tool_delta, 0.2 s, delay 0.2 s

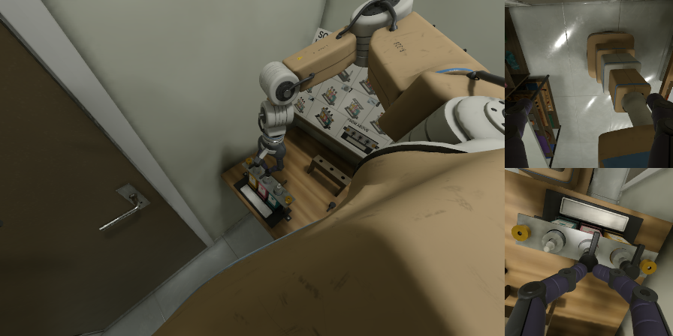R 58 524 366, 0 100 0, -80 -1 59, 5, tips 0 -10 146, 0 12 146. L -380 219 22, 12 98 -14, 77 0 64, 126, tips 0 75 146, 0 -74 147. Base. Head -40 55. Camera 1583, 0 82 57, 100 0 0

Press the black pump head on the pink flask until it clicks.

R500500500500500500495t500505500i500494500 L500500500 B500500500
